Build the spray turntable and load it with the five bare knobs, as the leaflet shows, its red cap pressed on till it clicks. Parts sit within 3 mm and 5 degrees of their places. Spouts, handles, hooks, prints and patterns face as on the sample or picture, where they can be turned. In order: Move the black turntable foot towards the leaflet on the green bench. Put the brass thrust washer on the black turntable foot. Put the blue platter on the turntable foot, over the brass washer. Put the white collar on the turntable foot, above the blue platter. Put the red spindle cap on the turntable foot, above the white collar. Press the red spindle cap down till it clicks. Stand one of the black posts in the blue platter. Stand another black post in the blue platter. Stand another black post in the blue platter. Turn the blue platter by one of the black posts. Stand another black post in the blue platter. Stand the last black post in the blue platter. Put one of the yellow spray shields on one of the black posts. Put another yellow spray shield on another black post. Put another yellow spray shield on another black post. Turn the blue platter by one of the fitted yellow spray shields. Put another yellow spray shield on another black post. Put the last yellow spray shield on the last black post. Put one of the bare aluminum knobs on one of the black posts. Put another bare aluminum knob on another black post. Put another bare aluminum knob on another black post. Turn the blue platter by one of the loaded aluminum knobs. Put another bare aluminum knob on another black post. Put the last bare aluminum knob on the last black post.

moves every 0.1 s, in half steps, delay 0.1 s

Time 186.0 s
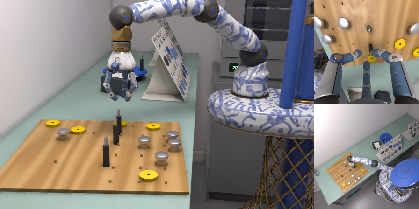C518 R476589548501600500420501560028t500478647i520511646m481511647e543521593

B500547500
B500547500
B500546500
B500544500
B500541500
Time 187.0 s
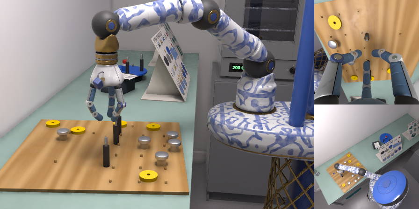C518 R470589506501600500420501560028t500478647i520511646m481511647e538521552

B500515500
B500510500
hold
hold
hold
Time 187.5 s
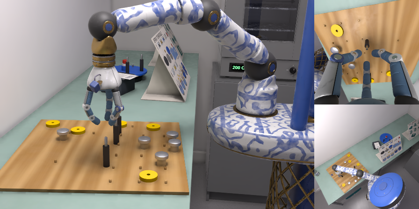C518 R470589500501600500420501560028t500478647i520511646m481511647e537521545

hold
hold
R499518504
R499534506
R497538503
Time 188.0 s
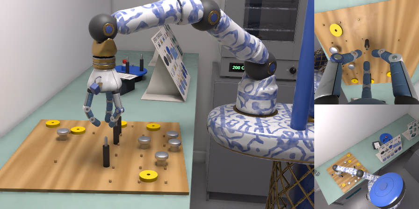C518 R470592501501600500420501560028t500478647i520511646m481511647e537521545

R500536502500502502500
R500522500
R500506500
hold
hold
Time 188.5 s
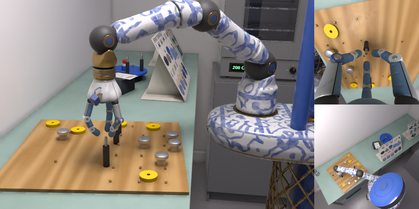C518 R469598501500600500420500561029t500478647i520511646m481511647e537522545

hold
R500524498
R500546498502498500500
R500550498
R500544498500500500500
R500536500
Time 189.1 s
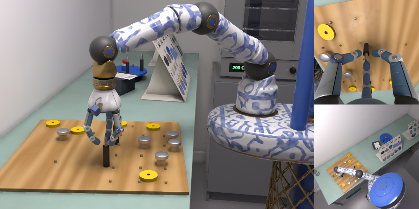C518 R469606500500600501420500560029t500478647i520511646m481511647e536524543

R500524502
R500512500
hold
hold
hold
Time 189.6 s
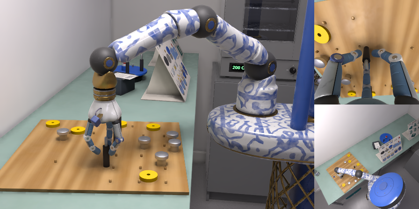C518 R470612500500600500420500560029t500478647i520511646m481511647e535526543

hold
Rt500505500i497498500m505497500
hold
Rt500505500i497498501
Rt500505500i496498500m505497500
Rt500505500i496498500m505497500
Rt500501500i495497500m501499500
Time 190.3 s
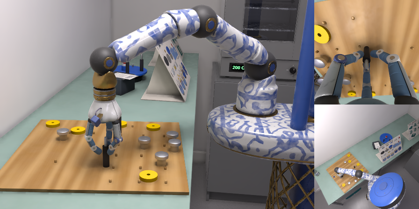C518 R470612500500600500420500560018t500484647i516509647m486508647e535526543

Ri496497500
Rt500505498i496498498m506496497
Rt500511495i492495494m513493493
Rt500512494i490494493m515492492
Rt500511495
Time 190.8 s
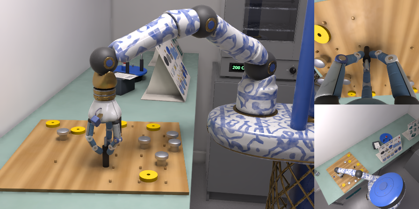C518 R470612500500600500420500560014t500486647i513508646m487508647e535526543

Rt500510496m512491493
hold
hold
R500486502
R501468504
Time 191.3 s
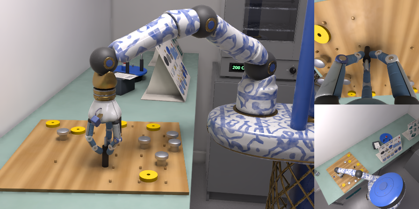C518 R469611500500600500420500560013t500486647i513508646m487508647e535526543

R501452516
R497440532
R495438560
R494440585
R494442595
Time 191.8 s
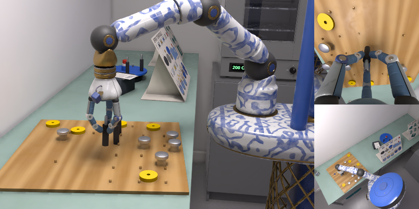C518 R469597511500600500420500560013t500486647i513508646m487508647e538518548

R491444596t500511494i488493494m514490492
R491450598t500512494i486493493m515489491
R493456601t500514493i485492492m517488490
R492468605t500512494i487492493m515489491
R491480609t500511495i488493494m514490492
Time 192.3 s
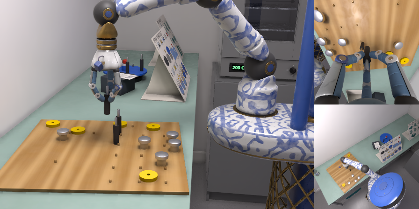C518 R466583541500600500420500560013t500486647i513508646m488508647e542505565

R490486610t500509496i490494495m512491493
R490490610
R493490609t500510495
R491490609
R490490610
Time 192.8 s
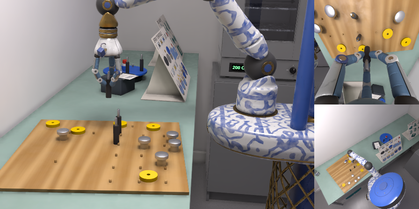C518 R464580568500600500420500560013t500486647i513508646m487508647e543501575

R490490610
R493490609
R493490609
R491490609
R490490610
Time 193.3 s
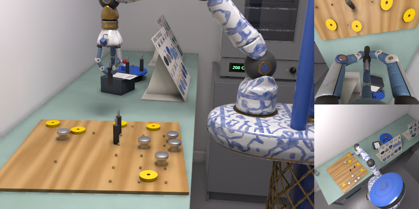C518 R461577602501600500420501560013t500486647i513508646m487508647e540503589

R490492610502500502500
R490492610
R492490611
R493490609500500500500
R491490607
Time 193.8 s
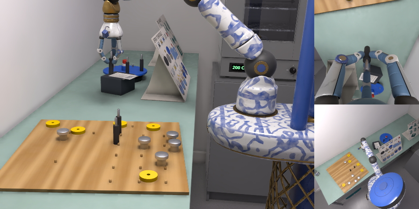C518 R458575629500600500420500560013t500486647i513508646m487508647e535508599

R492492603
R492494584i489494494m512490493
R495496560t500512494i487493493m514489491
R498498530t500513493i486492491m516488490
R500498508t500510495i490494494m512491493
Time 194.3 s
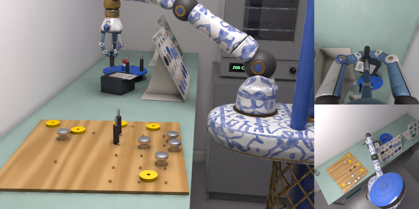C518 R456573652500600499420500560013t500486647i513508646m487508647e528523616

hold
Ri490494495
hold
B500497500
B500491500
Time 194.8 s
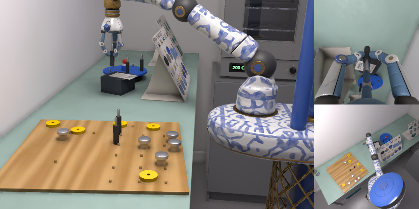C518 R456573652500600500420500560013t500486647i513508646m487508647e528523616

R500500502 B500485500
B500480500
B500474500
B500468500
B500463500
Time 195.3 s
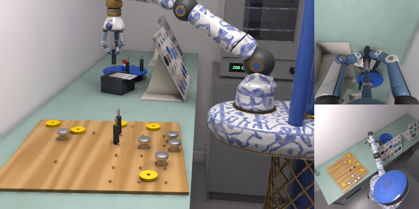C518 R457573662500600500420500560013t500486647i513508646m487508647e529523625

B500459500
B500455500
B500451500
B500448500
B500446500
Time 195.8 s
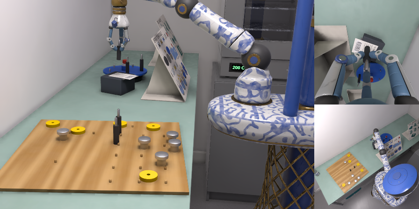C518 R460573687500600500420500560013t500486647i513508646m487508647e532523648

B500444500
B500442500
B500441500
B500442500
B500443500
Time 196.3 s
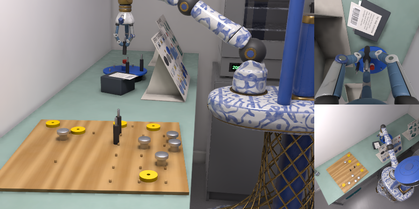C518 R464573719500600500420500560013t500486647i513508646m487508647e536523679

B500443500
B500445501
B500448500
B500451500
B500454500
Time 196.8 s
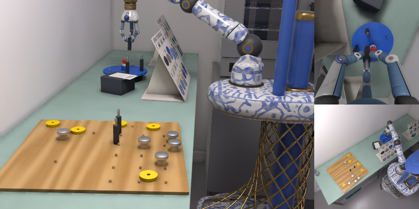C518 R468573751500600500420500560013t500486647i513508646m487508647e540523715

B500458500
B500463500
B500468500
B500473500
B500478500
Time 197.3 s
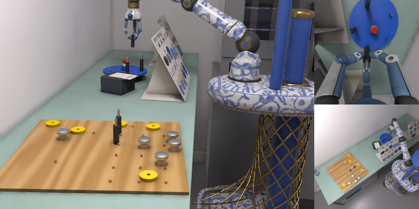C518 R471573771500600500420500560013t500486647i513508646m487508647e543523735

B500484500
B500490500
hold
hold
hold
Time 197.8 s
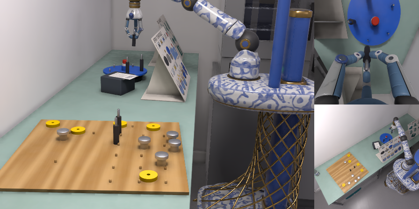C518 R472573776500600500420500560013t500486647i513508646m487508647e543523740

R499526506
R495554511
R494576511
R496584509t499511495i489492494m514490492
R499568506t499512494i487492493m515489491
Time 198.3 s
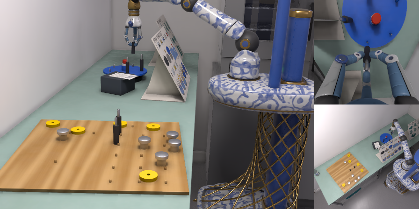C518 R471586777500600500420500560013t500486647i513508646m487508647e543524740

R500544502t499514493i486491491m517488489
R500522500t499514493
R500508500t499510495i491494495m512491493
R500502500t499510495
Rt499510495
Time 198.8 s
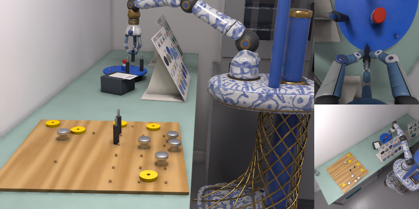C518 R470595778500600500420500560013t500486647i513508646m487508647e542526740

R500500498t499510495
hold
hold
hold
R498504498503500495500
R497510493506500491500
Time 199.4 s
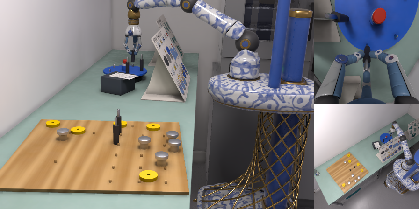C518 R470595778501600501420501560013t500486647i513508646m487508647e541527739

R497514493506500493500
R498514498
R500516500
R500516500
hold
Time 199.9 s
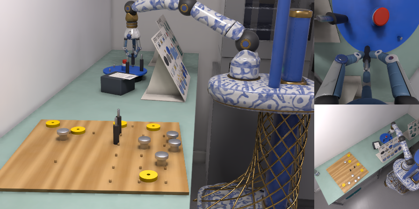C518 R470599777505600503420502560013t500486647i513508646m487508647e540529738

R500502500
hold
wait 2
R500508498
R500518498
R500514498
